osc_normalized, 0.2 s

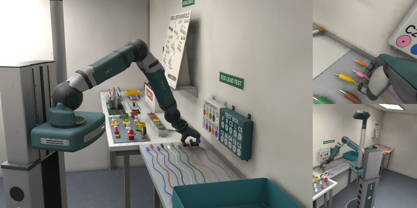R 483 450 3, -11 27 -96, 92 39 0, 0, tips 18 35 106, 19 56 107, 6 44 70. Base. Camera 652 -1091 575, -21 95 -22, 98 22 0

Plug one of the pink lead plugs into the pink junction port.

[-0.052, -0.030, 0.185, 0.022, 0.073, -0.090, 1.00, -0.002, -0.016, 0.012, 0.000, 0.013, 0.010, 0.000, 0.000, -0.011, 0.000, 0.000, 0.000]
